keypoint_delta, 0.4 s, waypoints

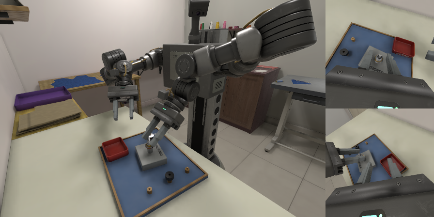R -147 254 490, 9 60 -80, -99 0 -11, 44. L -51 301 414, -60 66 -45, -59 0 81, 38. Camera 388, -1 42 91, 100 3 0

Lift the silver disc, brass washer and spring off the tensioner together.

R500500500 L501510501
